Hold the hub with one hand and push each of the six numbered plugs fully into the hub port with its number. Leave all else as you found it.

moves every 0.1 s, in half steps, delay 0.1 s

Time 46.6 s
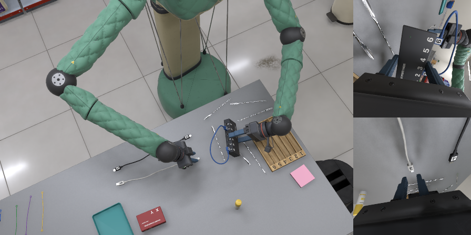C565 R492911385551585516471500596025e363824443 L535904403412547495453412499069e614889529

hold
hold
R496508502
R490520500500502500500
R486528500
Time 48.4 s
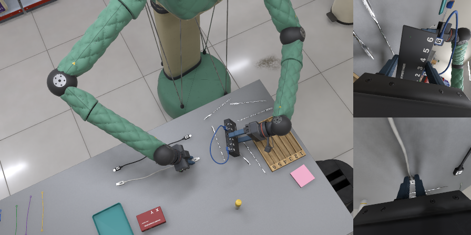C565 R489920384551585515472500596015e363826443 L535904403412547495453412499069e614889529

R502456504 L500494504500498498500
R502428504 L496494502502496494500
R502408506500500502500 L492494500504492486500
R504394508498498506500 L484498498507486470500
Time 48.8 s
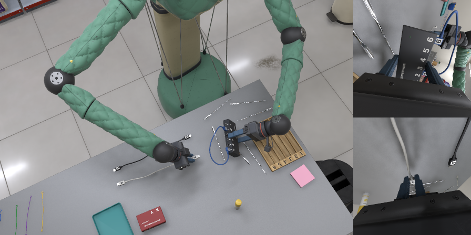C565 R489909384551585514473500596015e362823444 L534904403414550494450413497069e615888529

R506390510496494508500 L478504497511478452500
R510406512494494512500 L472508493515472442500e507438444
R512428514494492516500 L470512491515470438500e488434432
R518450518493490522500 L468516491515470436500
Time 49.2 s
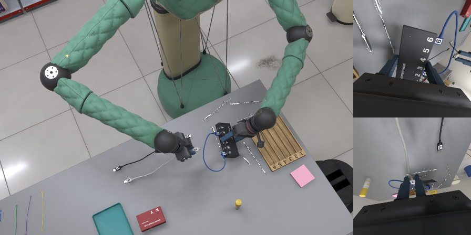C565 R491889386544589513469501595015e360817444 L529906401440579487424438479069e619879523

R527478523493488526500 L472514491515472442500
R539528529493488526500e561534455 L482508494509482464500
R547570533493488522500 L494500500504494486500
R543578529
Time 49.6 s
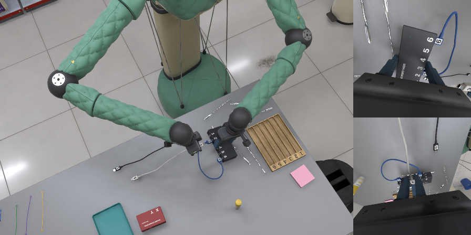C565 R497890390526596511461500592015e367820438 L524910399472595487413469461069e614867509

R530566521496498504500 L502494506
R514546514
R508528510500500500500 L498494506
R504512504
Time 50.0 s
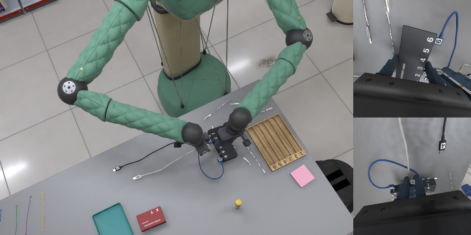C565 R503903394522597510459500591015e374827434 L524910399473595487413470461069e613866509

hold
hold
R502498504
hold
